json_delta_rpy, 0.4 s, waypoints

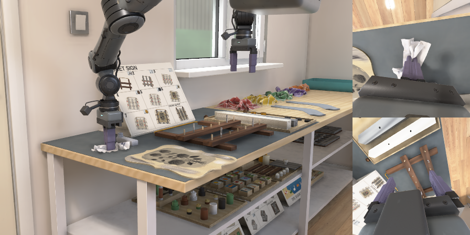R 254 -480 252, 0 0 -100, -91 42 0, 94. L 528 46 15, 0 0 -100, 89 -46 0, 3. Base. Camera -278 1056 354, 47 -86 -19, -88 -48 0

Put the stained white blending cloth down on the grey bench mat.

{"right": {"position": {"x": 0.1, "y": 0.1, "z": -0.3}}, "left": {"position": {"x": 0.1, "y": 0.3, "z": 0.0}, "rotation": {"roll": 0.0, "pitch": -0.1, "yaw": 0.0}, "grip": 0.45}}
